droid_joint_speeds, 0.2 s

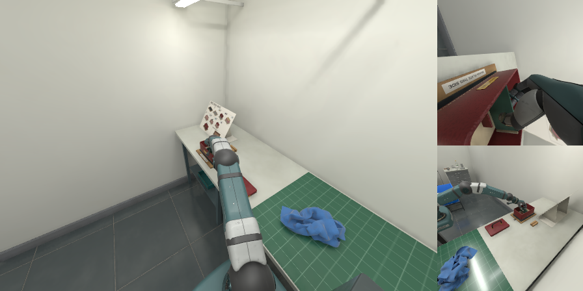R joints 23 63 53 11 -42, 810 -335 81, 19 -52 -83, 98 16 12, 23, tips 15 28 124, 24 65 125, 6 65 125. Torso joints 563. Base. Head -33 35. Camera 14 125 733, 69 -45 -57, -54 -84 0

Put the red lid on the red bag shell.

[0.01, -0.22, 0.01, 0.25, 0.06, 0.63, 0.000, -0.036, 0.000, -0.003, 0.038, 0.000, 0.000, 0.037, 0.000, 0.000, 0.000, 0.000, 0.00, 0.00, 0.00]
